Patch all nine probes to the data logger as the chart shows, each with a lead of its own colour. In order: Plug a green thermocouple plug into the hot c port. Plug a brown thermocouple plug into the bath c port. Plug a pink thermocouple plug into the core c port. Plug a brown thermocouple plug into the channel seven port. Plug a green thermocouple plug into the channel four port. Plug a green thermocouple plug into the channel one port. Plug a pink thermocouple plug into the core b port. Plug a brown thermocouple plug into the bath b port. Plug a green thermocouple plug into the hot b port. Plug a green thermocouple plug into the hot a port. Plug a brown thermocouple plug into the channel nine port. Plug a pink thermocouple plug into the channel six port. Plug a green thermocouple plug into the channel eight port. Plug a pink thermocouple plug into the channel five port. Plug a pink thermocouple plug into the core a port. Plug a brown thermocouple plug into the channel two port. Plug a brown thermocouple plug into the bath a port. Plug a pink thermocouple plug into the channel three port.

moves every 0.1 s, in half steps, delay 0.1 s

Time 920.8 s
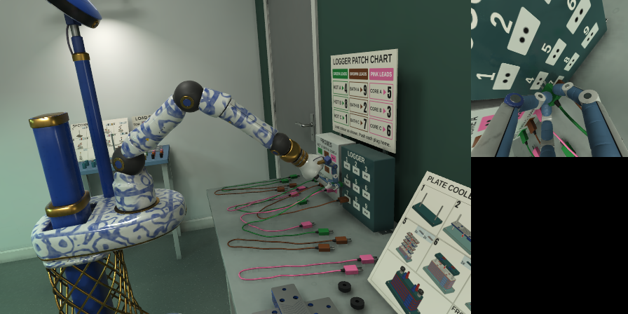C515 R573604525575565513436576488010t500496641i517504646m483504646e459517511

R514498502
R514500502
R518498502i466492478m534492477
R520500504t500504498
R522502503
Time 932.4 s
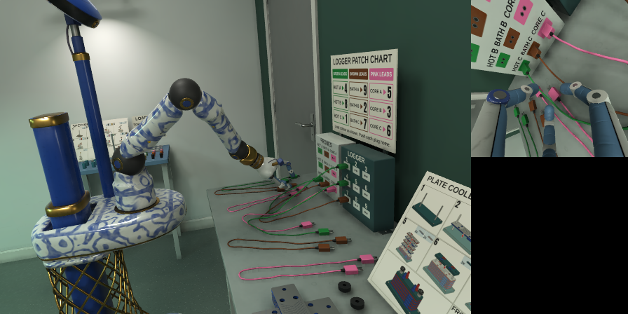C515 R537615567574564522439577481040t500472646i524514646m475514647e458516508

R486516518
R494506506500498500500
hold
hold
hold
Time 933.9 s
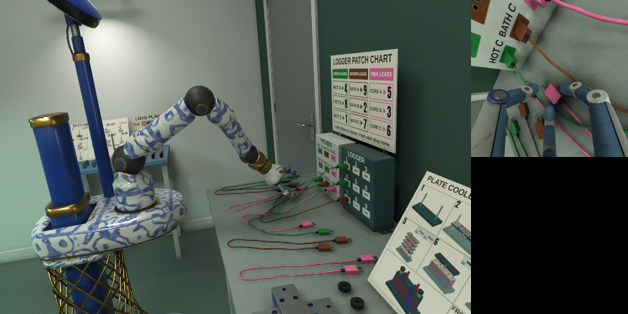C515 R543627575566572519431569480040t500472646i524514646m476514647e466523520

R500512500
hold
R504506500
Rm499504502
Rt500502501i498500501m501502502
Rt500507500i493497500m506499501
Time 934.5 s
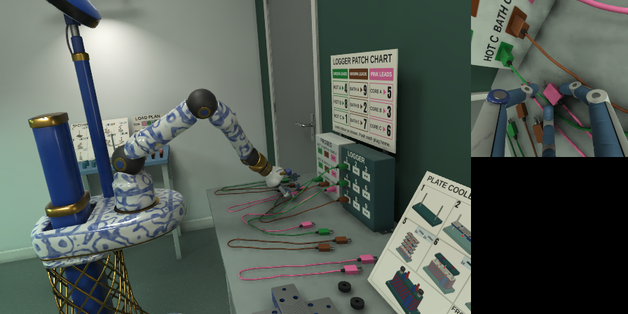C515 R544629576566572520431569480038t500472646i524513646m477511645e467525520

Rt500511500i489495500m509497501
Rt500512500i489494500m510496501
R506506496t500502499i496498498m503500499
Rt500509496i485492493m515493494
Rt500518491i474486484m527487485
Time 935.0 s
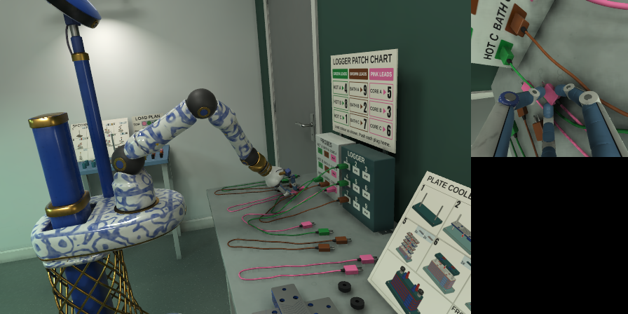C515 R543629577566572520431569479023t500483646i517509647m479509647e467525520

Rt500523487i468483478m534483479
Rt500516491i469487479
Rt500510494
hold
R500500500
hold
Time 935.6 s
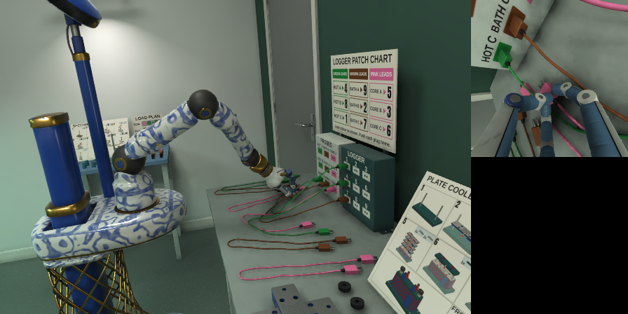C515 R544630576567572519431569480009t500498639i516503646m482503645e468526520

R500502500
hold
hold
R500496500
R498482498
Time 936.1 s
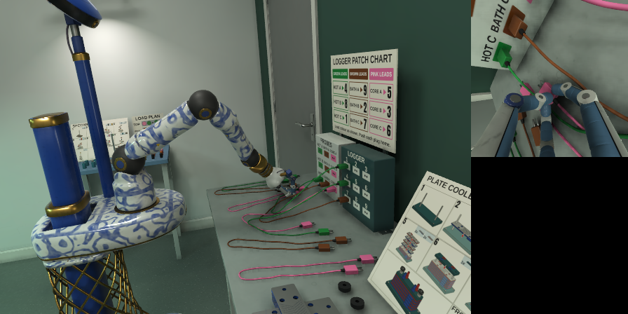C515 R544630576567572519431569480009t500498639i516503646m482503645e468526520

R492468494
R475470479
R465478463
R479480452502502498500
R505472452502504498500
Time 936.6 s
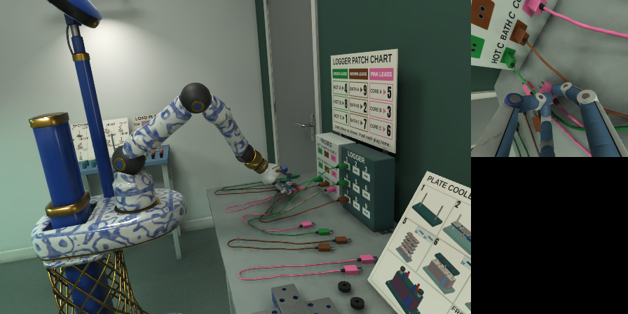C515 R539623569567571519431570480009t500498639i516503646m482503645e462519515

R541460453502506496500
R567450454502508494500
R579446456500510494500
R579444458500510494500
R577446460502508492500
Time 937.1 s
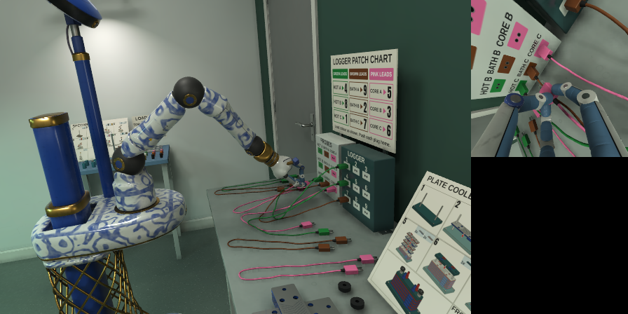C515 R555610557572568515433573486009t500498639i516503646m482503645e458514516

R573454462502508492500
R559474477
R542492493
R522502499500502498500
hold
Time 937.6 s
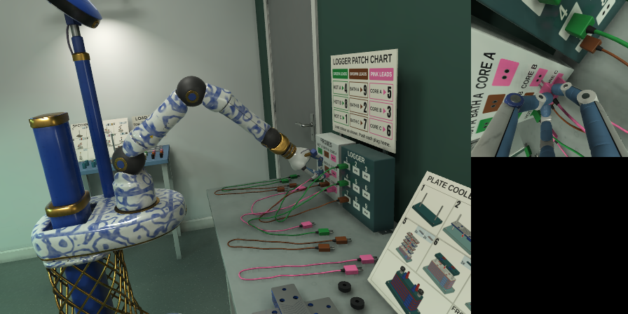C515 R568604552574566513435576489009t500498639i516503646m482503645e461515522

R502500498
hold
hold
hold
R500498498498502502500
R504494496498504504500
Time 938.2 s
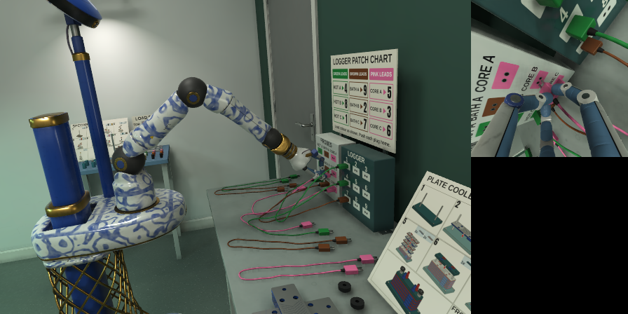C515 R569604552575565513436576489009t500498639i516503646m482503645e461515521

R510492500500502502500
R512496502
R514500500
R516500502
R520502504
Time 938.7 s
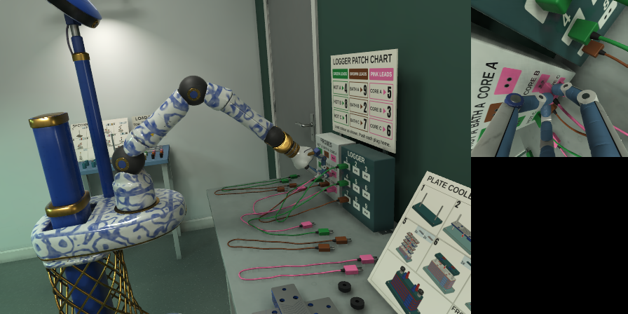C515 R571604551574566512434575490009t500498639i516503646m482503645e461514529

R520502504
R522500503i468487478m532488480
R524502503
R518502504
hold
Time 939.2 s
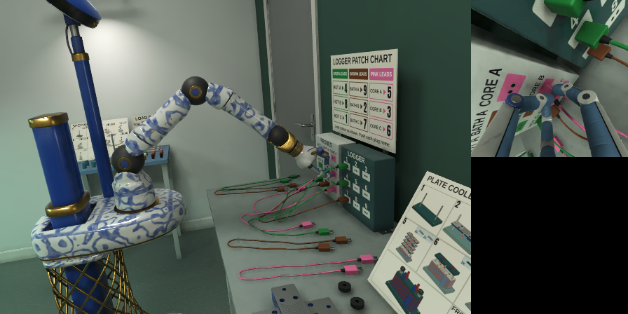C515 R574603552574567512434574490008t500500638i516505646m482505645e462516540

hold
R512504502t500504498i475489485m525490486
R508504502t500501499i491496496m509496496
R504504500t500499500i500500501m500500501
R500504500i501501500m499501500
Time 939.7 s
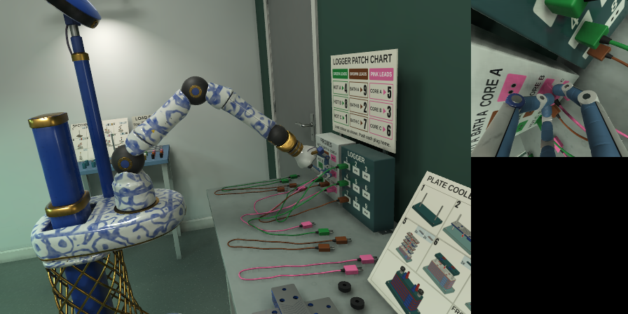C515 R574603552574567512434575490009t500500638i517505646m481505646e462515538

R496504498t500498500i501501500m499501500
R492502498t500497500i501502499m499502499
R490502498t500490502i503504499m496504499
R488498498t500479505i507508499m493509500
R480486496t500479507i506507500
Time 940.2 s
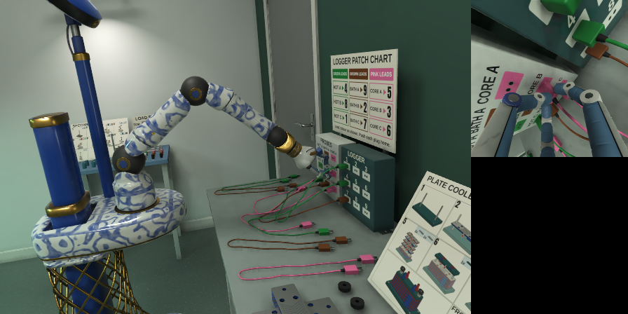C515 R572604552574566511434575490016t500495639i520507646m479506646e462515531

R470476497i503505501m498505501
R458480513500502500500t500493503m501502501
R453490531500504500500
R451508555500506500500t500498501
R452524575500508500500m501500500
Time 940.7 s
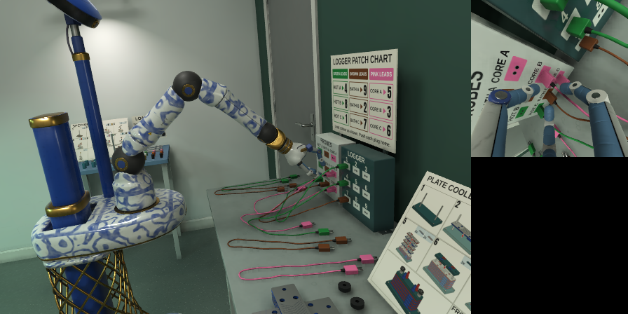C515 R562600556575566510435575491040t500473646i524514647m475514647e456509526

R452536585500510500500
R452536587500510500500
R452534587500510498500
R452534585500510498500
R452534585500510500500
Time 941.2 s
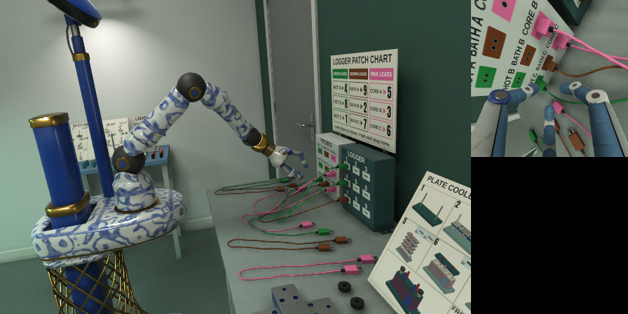C515 R550609578576565503435576497040t500472647i524514647m475514647e460513536

R452534585500510500500
R454534583500510498500
R458532579498508498500
R465524559498506500500
R477514539500504500500
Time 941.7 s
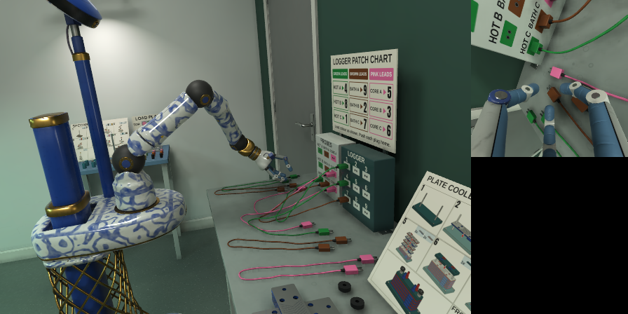C515 R538618599576565497436576502040t500472647i524514647m475514647e464521551

R488508518
R496504508500502500500
hold
hold
hold
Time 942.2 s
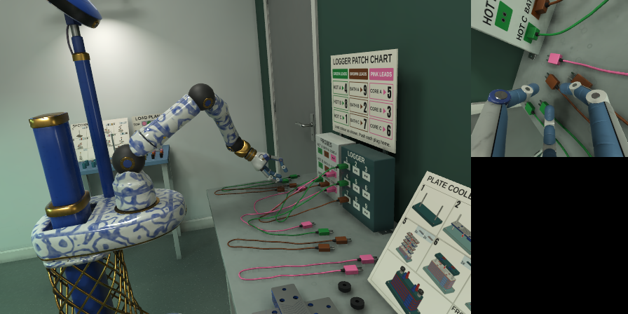C515 R536619603576564495436576504040t500472647i524514647m475514647e464522554

R516506500500502504500
R532514499500502508500
R544522499500504512500
R546526497502506512500
R536528499502504510500
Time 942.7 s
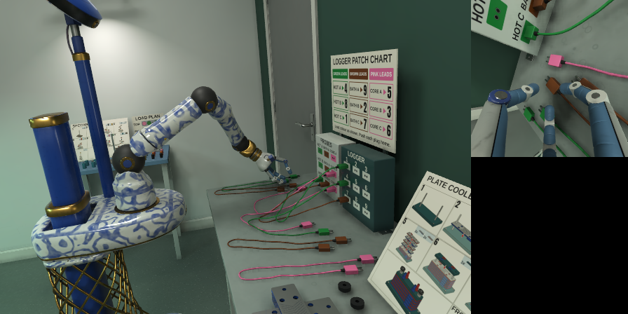C515 R542622603573568494432573505040t500472647i524514647m475514647e466526554

R524526499
R512522500500500502500
R504522500
hold
R500506498
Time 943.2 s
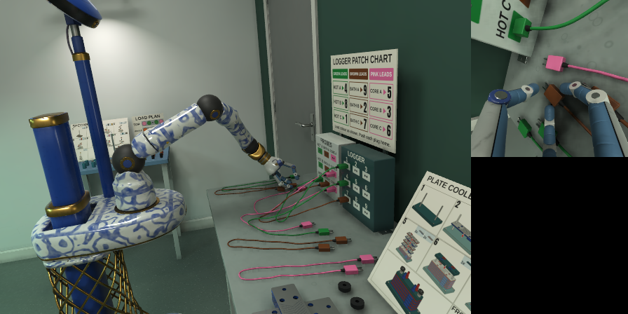C515 R548629603569572493428569507039t500472647i525513647m476513646e470533555

Ri500503500
hold
Rt500503500i496501500m502501501
R500506498t500509500i492498500m507498501
Rt500512500i489496500m510496500
R502508498t500512500i489496500m511496500
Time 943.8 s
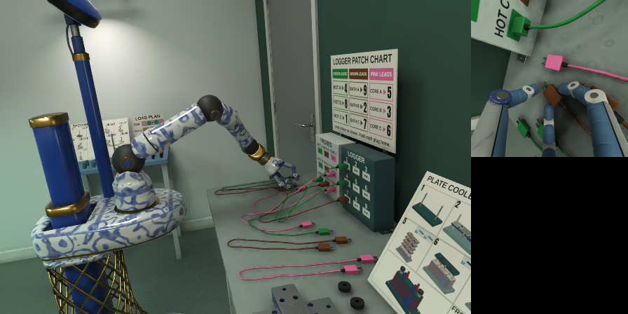C515 R548629603569572493428569507030t500478647i520510647m479510647e470533555

Rt500501499i497499499m504500499
Rt500505496i488496493m512496494
Rt500512491i478490485m523490486
Rt500519488i471487479m529487480
R498496500t500513491i472489481
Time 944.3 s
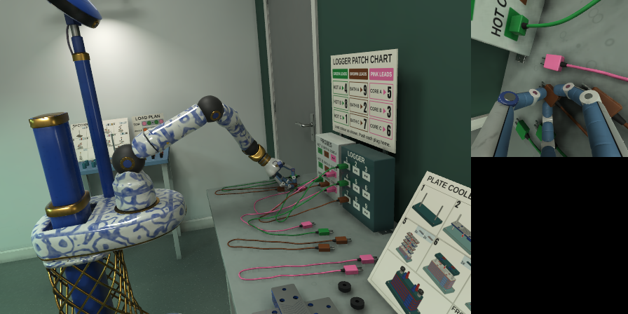C515 R548630603569572493428569507013t500492641i517503645m482504645e470534555

R498480498t500507496
R500464492t500505498
R511454470500494498500t500504499i471491482m529491482
R523450445500488496500t500504498i471491481m529492482
R532448421500484494500
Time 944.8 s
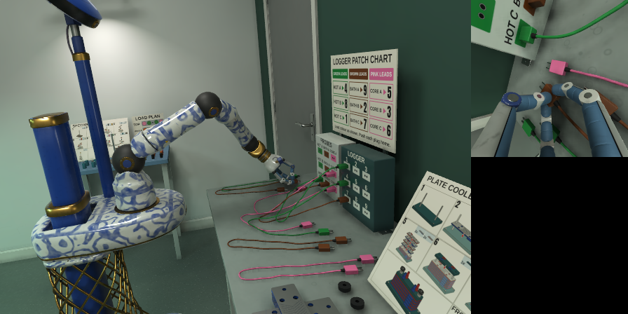C515 R549622598570571495429570505011t500495639i517503644m482503645e468526549

R536448413500482494500e484456422
R538448409500482494500
R540448409502482494500
R538448413502482494500t500503499i470492481
R536454421502482494500m530493481
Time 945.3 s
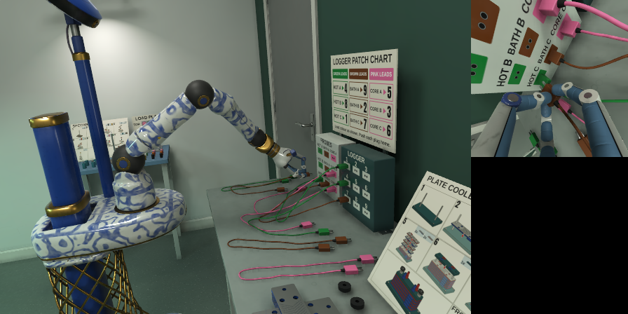C515 R559609576574567506433574494011t500495639i517503644m482503645e462516530

R535474447500488496500
R533494475500494498500
R522502493
R508500498i470492480
R502498500
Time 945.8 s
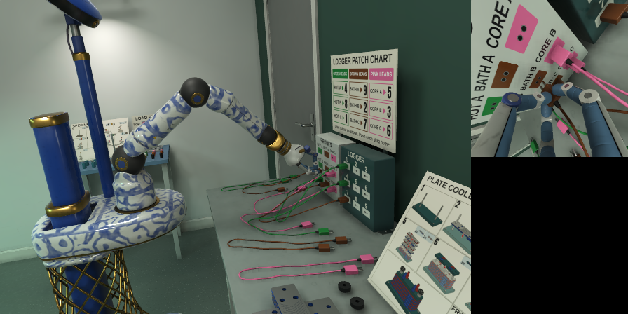C515 R566604566575565512436576489011t500495639i517503644m482504645e462516526

Ri469492480m531493481
Rt500502499
Ri469493480m531494481
hold
R504500500502500498500
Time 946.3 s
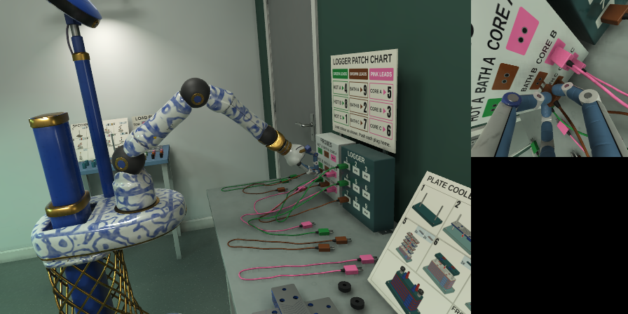C515 R566604566575565512436576489011t500495639i517503644m482504645e462516526

R508500502504500496500t500501500
R510500502m531494480
R512500504502500498500i468493479
R512498504500500498500
R512500502m532494480
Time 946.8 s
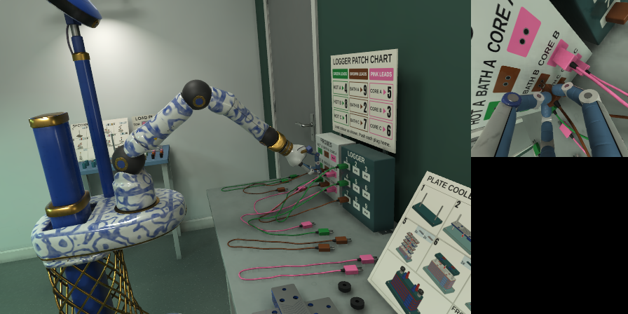C515 R568604567576563513437577491011t500495639i517503644m482504645e464518525

R514500502
R518500504t500500501i469493480
R520500504m531494481
R520500504
R522502503
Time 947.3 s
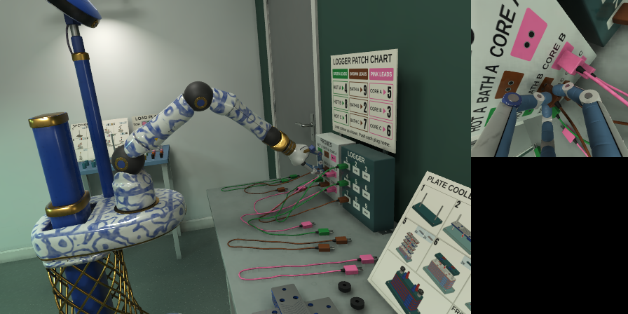C515 R571604567576563513437577491011t500496639i517505644m483505645e465519527

R524504503
R518502504t500506496i473489483m527489483
hold
hold
R512504502t500503497i479491488m521491488
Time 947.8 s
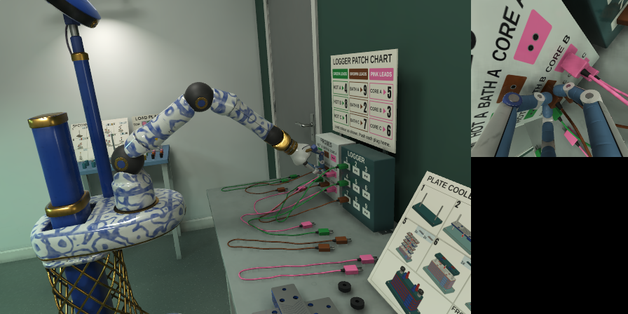C515 R573604568576563513437577490010t500496639i517505644m483506644e465520529

R508504502t500501499i492497497m508497497
R504504500t500499500i500501500m500501500
R500504500t500499501i501501500m499501500
R496504500t500498501i501501500m499501500
R492502498t500497501i501502500m499502500
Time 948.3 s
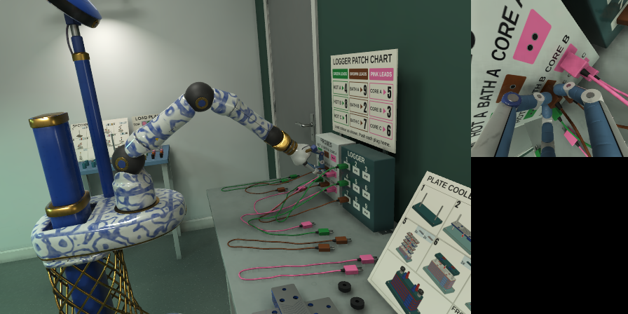C515 R573604568576563513438578490014t500495639i519505644m481506645e465520527

R490502498t500490502i504505500m496505500
R488498498t500481505i507508501m493508501
R480486496t500480506i505507502m494507502
R470476499t500488505i502504502m498504502
R458474511t500495502m501501501
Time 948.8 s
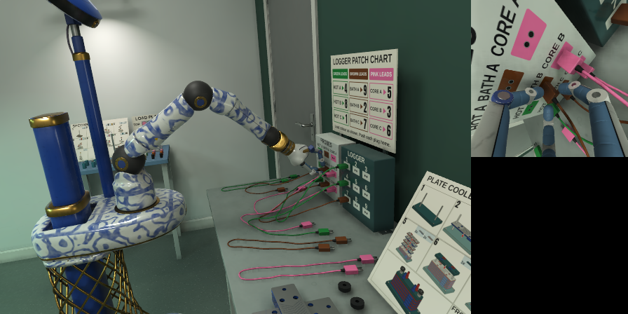C515 R570603567577563513438578490036t500477644i525512645m475513645e464518526

R449482529
R443498555
R444516573500498502500
R444530581
R444536581498498502500
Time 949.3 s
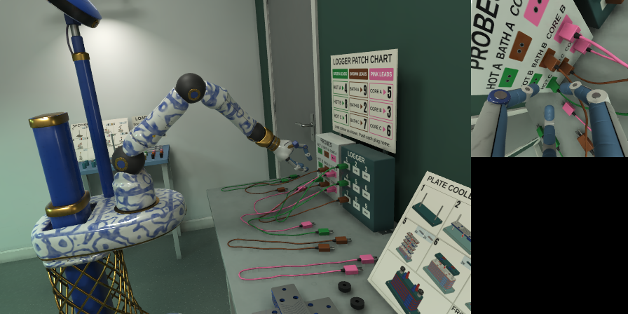C515 R556601578576563514438578490040t500473646i525514647m476514646e459512528

R444538581
R446536581
R446538581500498500500
R446536579
R446536577498498502500
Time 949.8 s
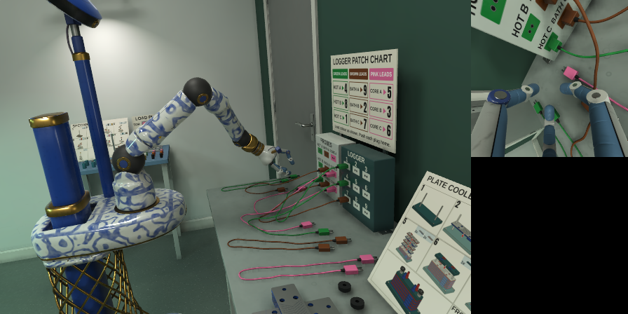C515 R540612601576564514437577489040t500473646i525514647m476514646e464519541

R448534575
R461526557
R473518537
R486508518
R494502508
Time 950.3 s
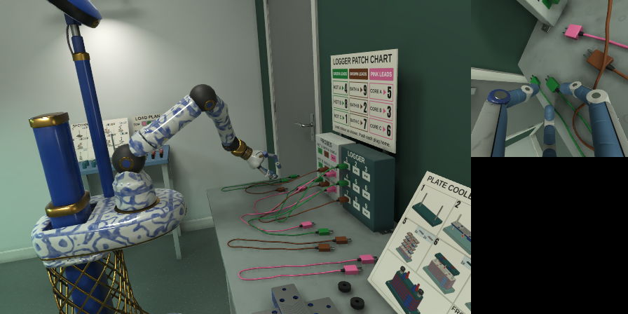C515 R530619616575564514437576488040t500473646i525514647m476514646e466523551

R500500502
hold
hold
hold
R514506502
R528514505500502500500
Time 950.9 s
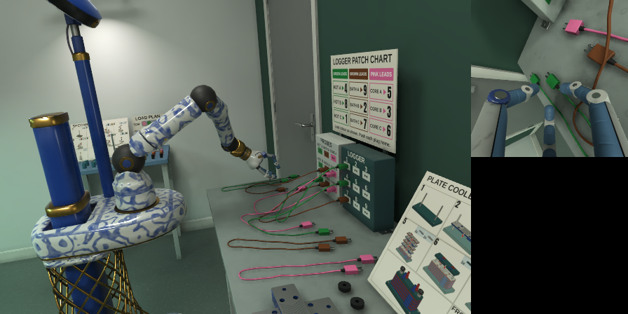C515 R531620617575564514437576488040t500473646i525514647m476514646e466524551

R540522509500506500500
R544526509500506500500
R536528505500504500500
R522526503
R510522502
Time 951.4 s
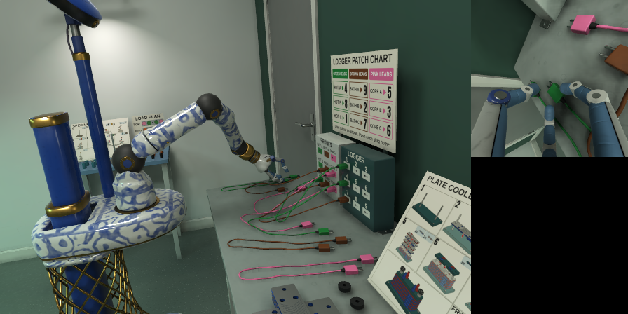C515 R540626619575565511436576490040t500473646i525514647m476514646e469532555

R504520500
R502512500
hold
hold
R502504500500502500500t500505500i495499500m504499500
R502506500t500510500i490496500m509496500
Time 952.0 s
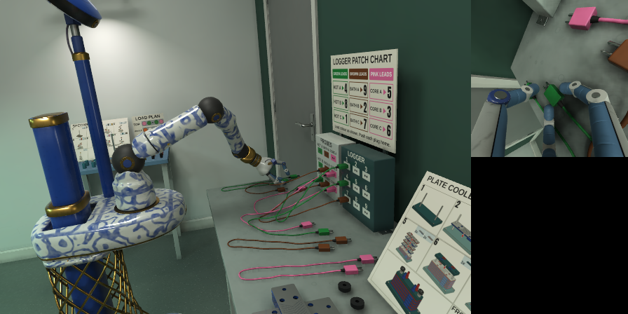C515 R541629619575565511436576490039t500473646i525512646m476512646e471535556

R502506500t500511500i489496500m510496500
R502506500t500511500i489496500m510496500
Rt500500499i496500498m503500498
Rt500505496i487496493m512496493
Rt500511491i477490484m522490485
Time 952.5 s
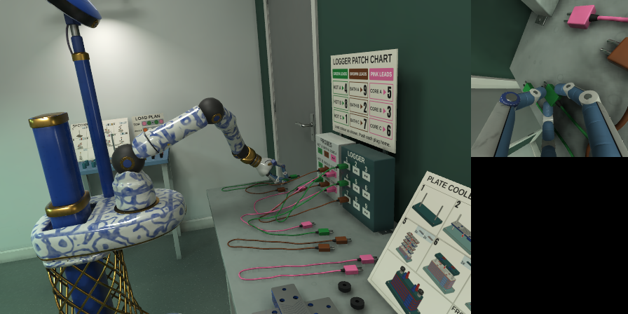C515 R541630619576565511436576491021t500484646i519507647m481507647e471536556

R500498500t500517489i472487480m528487481
R498480498t500512493i473489482
R502460492t500506496i473492483m528492483
R515452468500498498500t500505497
R531450441t500505498
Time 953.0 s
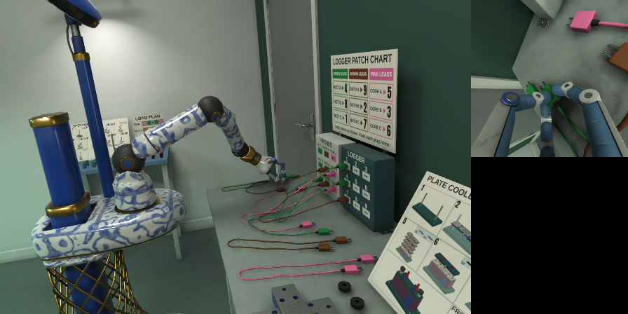C515 R541625618576564511436577491011t500494639i517503644m482503644e469531553

R540450421e492462434
R546448413502500498500i472492483e488462432
R548448409e484462436
R546450411500498498500
R548450413500498498500m529493483
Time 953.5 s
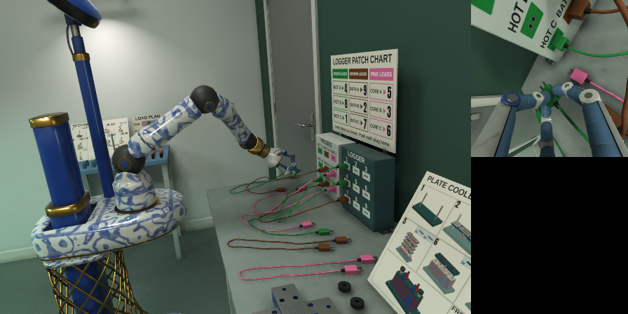C515 R553611596577563512438578490011t500494639i517503644m482503644e466521537

R546456421
R543474447500500498500i472493483
R535492477
R522500493m529493482
R508500498
